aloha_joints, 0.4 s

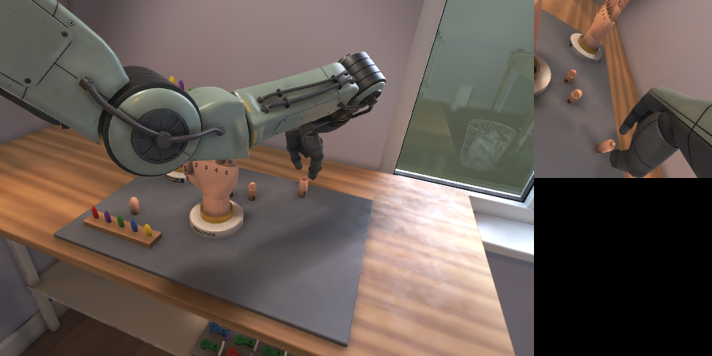R joints 31 37 61 36 -86 -88, 696 -231 849, 14 -10 -99, 58 82 -1, 16, tips 19 31 148, 20 81 150, 8 52 89, -13 49 80. Torso joints 656. Base. Camera 63 -391 1206, 79 32 -52, 40 -91 6
[0.542, 0.647, 1.063, 0.627, -1.503, -1.535, 0.14, 0.019, 0.031, 0.148, 0.020, 0.081, 0.150, 0.008, 0.052, 0.089, -0.013, 0.049, 0.080, 0.656, 0.000, 0.000, 0.000]

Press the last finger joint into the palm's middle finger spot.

[0.541, 0.646, 1.057, 0.626, -1.495, -1.544, 0.14, 0.019, 0.031, 0.148, 0.020, 0.081, 0.150, 0.008, 0.052, 0.089, -0.013, 0.049, 0.079, 0.656, 0.000, 0.000, 0.000]
